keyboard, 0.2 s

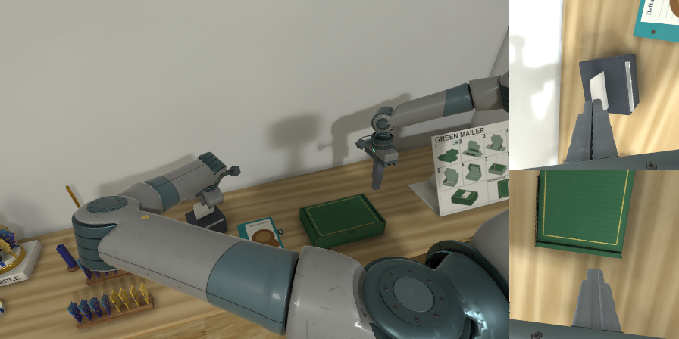R 384 738 825, 2 99 -10, -21 11 97, 0. L -230 682 740, -28 85 44, 46 52 -72, 0. Base. Camera 1645, -5 60 80, 100 8 0

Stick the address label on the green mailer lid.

L> r17 i1 j1 x1
